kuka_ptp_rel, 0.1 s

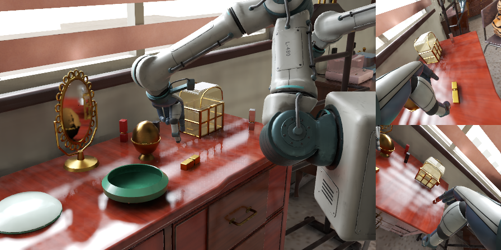R joints 153 3 39 91 -11 -39 12, 539 85 175, -1 -1 -100, 76 65 -1, 93, tips 15 -10 122, 21 103 119, 4 105 123, -13 105 119, -28 101 98. L joints 147 -10 -64 121 -127 90 49, 392 409 101, -3 -19 -98, -98 18 0, 37, tips 15 -9 122, 15 -85 123, 6 -36 86, -9 -32 78, -18 -32 70. Torso joints 684. Camera -671 431 508, 94 -4 -34, -4 -100 1

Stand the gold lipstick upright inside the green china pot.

L: PTP_REL {A1 -0.97, A2 -0.38, A3 -0.41, A4 1.02, A5 1.88, A6 0.01, A7 2.77}
L: GRIP(37.4)
